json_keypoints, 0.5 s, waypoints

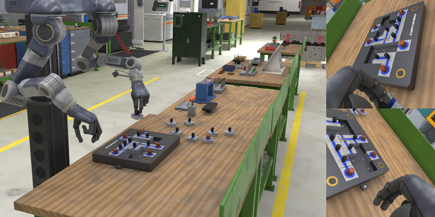R 280 -288 133, 0 0 -100, 86 51 1, 29, tips 15 25 124, 24 69 126, 6 69 125, -10 40 66, -21 39 59. L 251 203 109, -2 1 -100, -68 74 2, 5, tips 15 -36 124, 24 -55 125, 6 -57 126, -10 -42 57, -22 -41 52. Base. Camera 1036 -1453 640, -35 90 -27, 93 37 2
{"right": {"points": [279.7, -288.7, 253.4, 258.9, -300.7, 133.3, 301.5, -275.7, 133.6], "thumb": [14.5, 24.6, 124.5], "index": [24.1, 68.7, 125.8], "middle": [6.4, 69.3, 125.3], "ring": [-9.7, 40.3, 65.7], "little": [-21.5, 39.4, 59.3]}, "left": {"points": [253.8, 201.6, 229.0, 242.9, 211.8, 109.2, 259.7, 193.5, 108.7], "thumb": [15.4, -35.9, 124.2], "index": [24.0, -54.7, 125.4], "middle": [5.9, -56.7, 126.1], "ring": [-10.3, -41.9, 56.7], "little": [-21.8, -41.3, 51.6]}, "base": [0.0, 0.0, 0.000]}

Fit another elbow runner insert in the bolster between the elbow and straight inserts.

{"right": {"points": [280.5, -288.7, 252.9, 259.5, -300.6, 132.7, 302.3, -275.5, 133.0], "thumb": [14.7, 24.5, 124.5], "index": [24.1, 68.9, 125.9], "middle": [6.4, 69.4, 125.3], "ring": [-9.8, 40.4, 65.8], "little": [-21.0, 39.2, 59.3]}, "left": {"points": [303.3, 80.1, 227.9, 298.7, 94.8, 108.5, 301.7, 75.1, 107.6], "thumb": [15.4, -45.9, 121.0], "index": [22.8, -49.9, 123.3], "middle": [5.5, -50.3, 123.3], "ring": [-10.6, -42.1, 56.4], "little": [-21.6, -41.8, 51.0]}}
